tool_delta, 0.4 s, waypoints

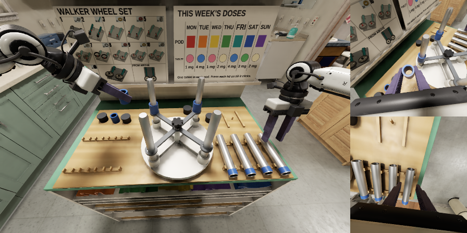R 398 414 304, 2 97 -26, 100 0 5, 50. L -193 270 393, 41 78 47, 74 0 -67, 36. Base. Head -3 44. Camera 493, 0 69 72, 100 0 0

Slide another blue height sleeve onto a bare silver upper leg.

R500500500 L525622420472500535490 B500500500 E500499
